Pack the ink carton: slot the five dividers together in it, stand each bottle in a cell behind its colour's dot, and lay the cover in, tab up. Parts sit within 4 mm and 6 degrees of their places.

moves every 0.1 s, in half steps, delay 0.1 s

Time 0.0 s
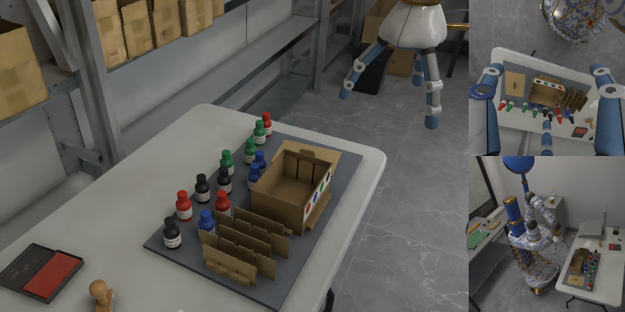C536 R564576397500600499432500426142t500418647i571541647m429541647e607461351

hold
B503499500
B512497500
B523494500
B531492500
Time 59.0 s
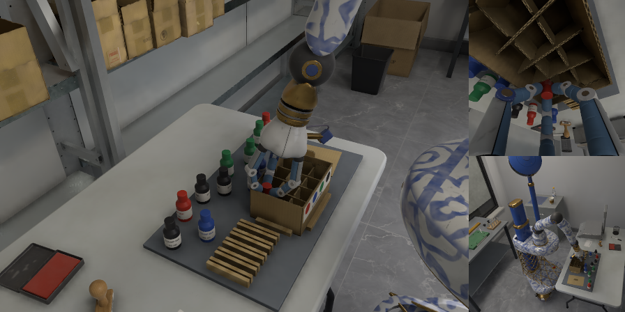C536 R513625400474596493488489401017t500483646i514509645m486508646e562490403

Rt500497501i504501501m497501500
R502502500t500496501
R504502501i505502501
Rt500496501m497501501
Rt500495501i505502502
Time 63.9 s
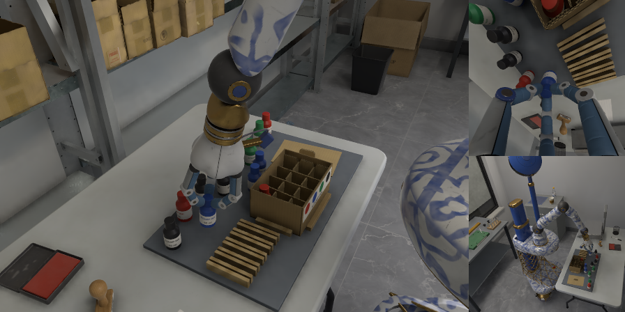C536 R489615386480597511498511401014t500484645i513507645m487508645e547484373

R566450550499500496500
R569460552
R567476552498500498500
R568490550499500496500
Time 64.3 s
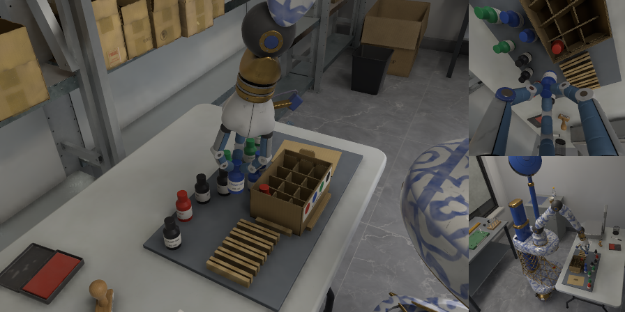C536 R503605397482598511498510401014t500484645i513507645m487508645e561475380

R557500542499500496500
R546504535499502496500
R531506525
R518506515498500498500
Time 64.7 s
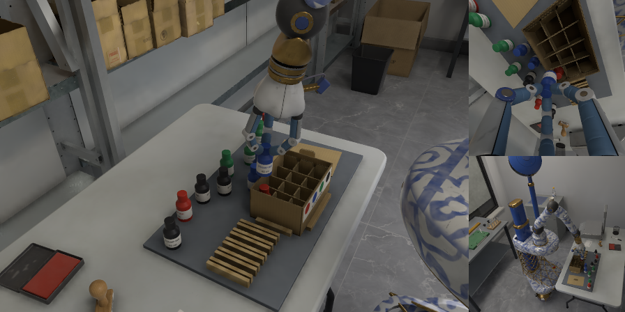C536 R515605406484598509498509400014t500484645i513507645m487508645e566474385

R509504505
hold
R500500500
hold
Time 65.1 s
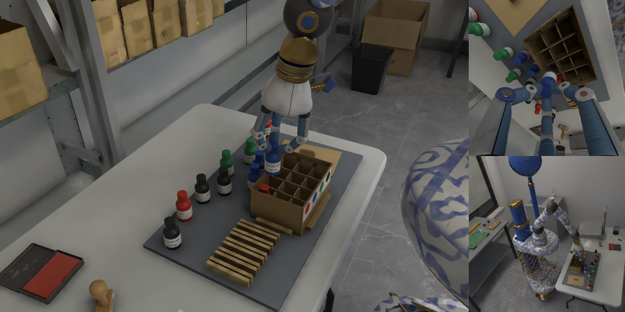C536 R517606407485598509498508400014t500484645i513507645m487508645e567475387

hold
hold
R500510498500500498500
R500522498
R500532498500500498500
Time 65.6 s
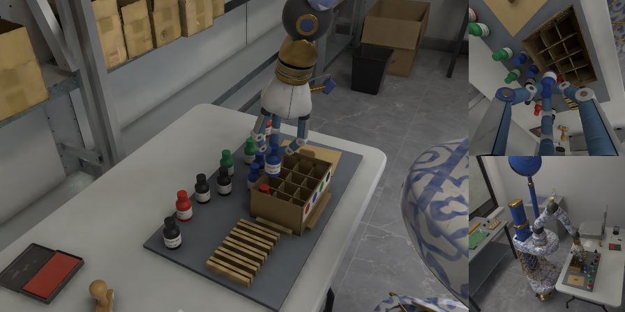C536 R517608407486599509498509400014t500484645i513507645m487508645e565476387

R502540500
R502548500
R500550498502500502500
R502544498503500505500
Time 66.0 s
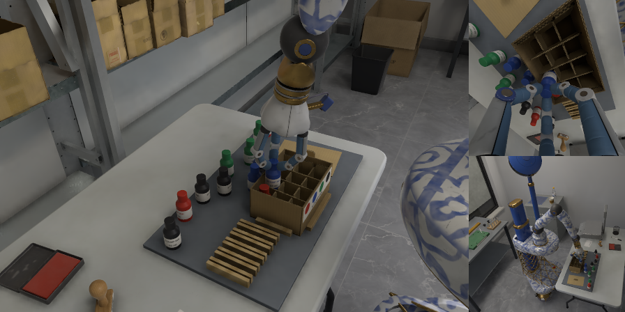C536 R517618407486599509498509400014t500484645i513507645m487508645e557482388

R502538498503500505500
R502526498503502505500
R502518498t500506497i492496496m508495495
R502508498t500502499i497499499m503498499
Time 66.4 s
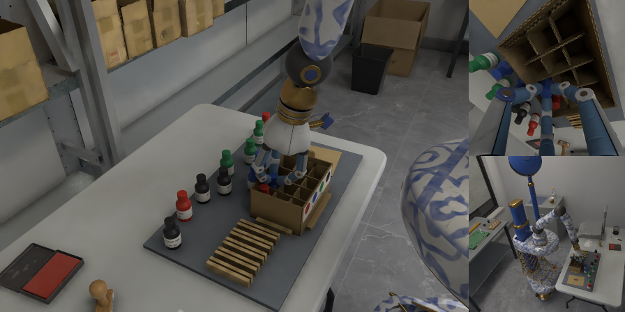C536 R518625406483598511497511401014t500484645i513507645m487508645e551486385

Rt500499500i501500500m499500500
Rt500499500i501501500m499501500
R502500500t500499500i502501500m499501500
Rt500499500
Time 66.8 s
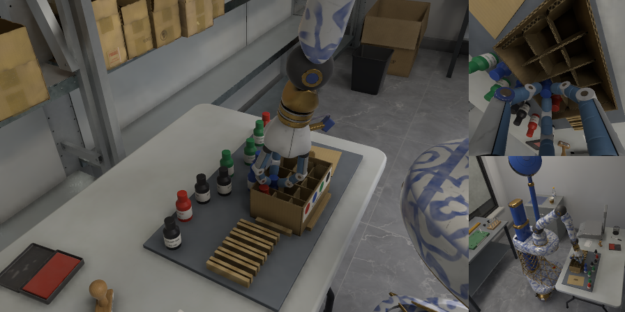C536 R518625406483598511497511401018t500482646i514508645m485508646e550486385

hold
R500498500t500498500i503501500m498501500
R500488500
R500476500t500499500i502501500m499501500
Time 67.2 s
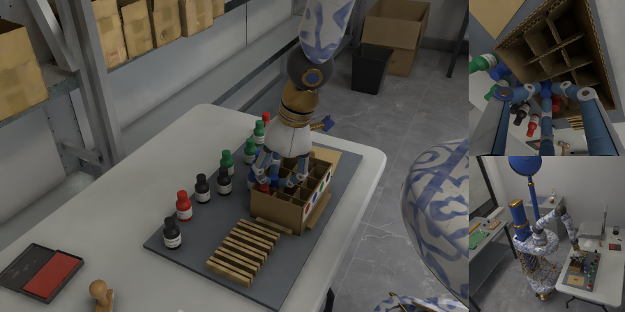C536 R518624406483598511497511401022t500480646i516508645m484509646e551485385

R500468500i501501501m499501500
R496468501502498500500t500499500i502502501m498501500
R481476507507492497500i502502501
R460488510511486492500t500498501i502502501m498501501
